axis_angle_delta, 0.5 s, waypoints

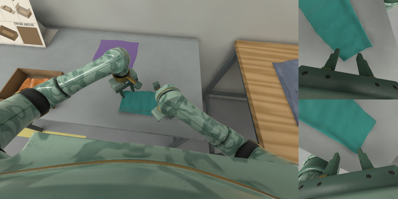R 332 -32 858, 20 0 -98, 70 -70 14, 47. L 410 148 863, -3 -3 -100, -71 71 0, 46. Base. Head 7 63. Camera 113 8 1400, 45 5 -89, 12 -99 0

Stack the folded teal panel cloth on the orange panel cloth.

right position: 0.8 2.7 -0.4; rotation: 0.20 0.06 -0.98 20.8; gripper: 5.1
left position: 2.7 -2.5 -0.7; rotation: -0.05 0.28 -0.96 21.8; gripper: 5.3
